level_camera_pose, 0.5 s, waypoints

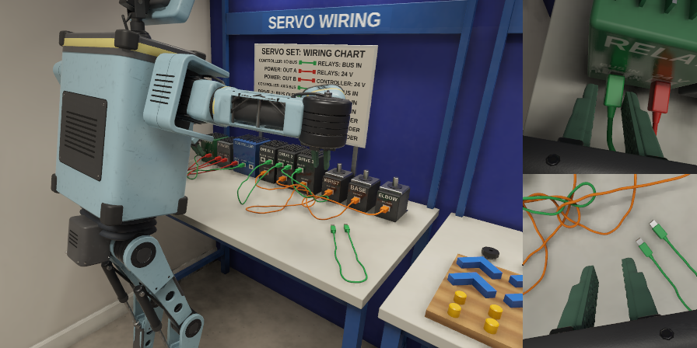R 197 345 1055, 16 95 27, 85 1 -53, 25. L -300 506 1698, 38 83 41, 75 -1 -66, 25. Base. Camera 566, 1 34 94, 100 -2 0
R549586514516595527585501447025 L425627675538583541575499434025 B500500500

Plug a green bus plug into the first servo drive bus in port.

R555600506509591540597501476034 L419612666537583541575499434025
